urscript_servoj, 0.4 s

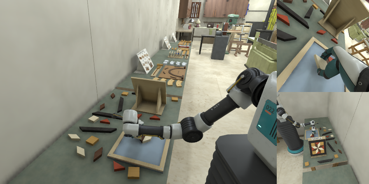R joints 28 13 64 -26 -101 101, 464 -446 63, 0 0 -100, -35 -94 1, 36, tips 15 21 124, 24 72 126, 6 72 125, -10 43 56, -22 42 51. Torso joints 418. Base. Camera 482 371 745, -5 -90 -43, -100 4 1
servoj([0.4940, 0.2224, 1.1153, -0.4452, -1.7591, 1.7545])
rq_move(161)
set_thumb([0.015, 0.021, 0.124])
set_index([0.024, 0.072, 0.126])
set_middle([0.006, 0.072, 0.125])
set_ring([-0.010, 0.043, 0.056])
set_little([-0.022, 0.042, 0.051])
set_torso([0.418])
set_base([0.000, 0.000, 0.0000])

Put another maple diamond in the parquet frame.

servoj([0.4851, 0.2177, 1.0985, -0.4437, -1.7439, 1.7755])
rq_move(200)
set_thumb([0.016, 0.036, 0.121])
set_index([0.022, 0.064, 0.124])
set_middle([0.006, 0.065, 0.123])
set_ring([-0.010, 0.043, 0.055])
set_little([-0.021, 0.042, 0.051])
set_base([0.000, 0.000, 0.0001])
